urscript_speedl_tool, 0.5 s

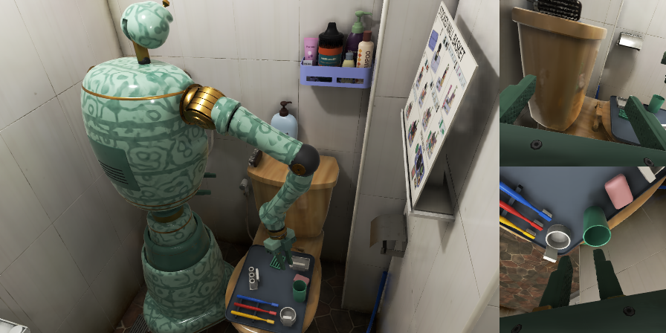R 55 1049 805, 19 93 -31, 77 5 63, 26. L -250 991 1219, 99 0 -12, -12 1 -99, 106. Base. Camera 1228, -4 60 80, 100 7 0

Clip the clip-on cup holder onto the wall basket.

speedl(in_tool([-0.027, -0.079, 0.189, -0.19, 0.00, -0.28]), a=5) # right
rq_move(194) # right
speedl(in_tool([0.000, 0.000, 0.000, 0.00, 0.00, 0.00]), a=5) # left
rq_move(9) # left
set_base([0.000, 0.000, 0.000])
